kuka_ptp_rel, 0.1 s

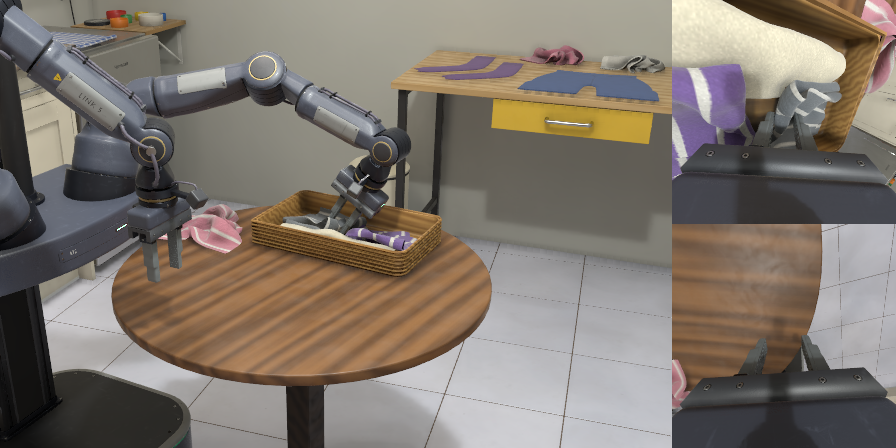R joints -11 34 3 107 -29 47 35, 439 -130 112, 0 0 -100, -1 -100 0, 49. L joints 22 71 25 42 -47 102 -90, 535 346 35, -53 2 -85, -85 3 53, 28. Torso joints 440. Camera 1275 -1134 731, -42 82 -39, 89 45 0

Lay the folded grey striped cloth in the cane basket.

L: PTP_REL {A1 -0.76, A2 0.75, A3 -0.15, A4 -2.51, A5 -0.07, A6 1.27, A7 -0.92}
